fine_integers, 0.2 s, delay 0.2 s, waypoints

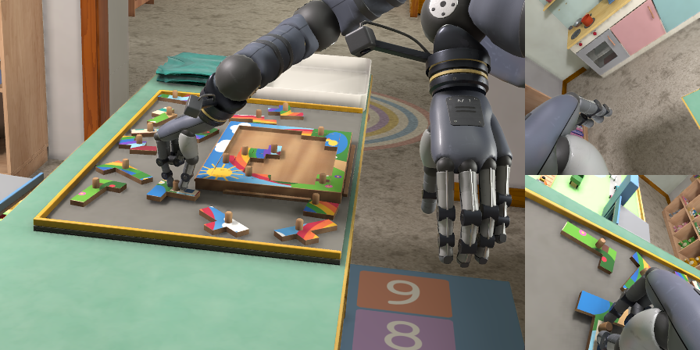R 568 -183 40, 0 0 -100, 77 -63 0, 2, tips 15 34 125, 16 57 126, 7 43 71, -10 40 63, -21 39 57. L 360 430 231, 0 0 -100, -17 -99 0, 96, tips 15 12 123, 21 -106 124, 4 -106 125, -13 -107 122, -28 -104 102. Base. Camera 707 1185 595, -19 -91 -37, -98 19 5
56754,-18347,3992,28377,13452,-18,166,1498,3360,12470,1586,5706,12573,653,4344,7110,-957,4028,6298,-2115,3914,5685,35955,43017,23111,31292,-2624,-41,9600,1504,1198,12309,2111,-10566,12424,400,-10619,12530,-1255,-10690,12154,-2814,-10437,10222,0,0,0

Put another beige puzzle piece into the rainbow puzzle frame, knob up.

55904,-18841,7767,27657,14866,-10,21,1530,3685,12447,1664,5380,12585,651,4343,7011,-960,4131,6205,-2142,4013,5629,35935,43011,23122,31307,-2714,-28,9600,1502,1197,12309,2111,-10564,12424,400,-10617,12530,-1256,-10692,12153,-2814,-10436,10223,17,-1,-3
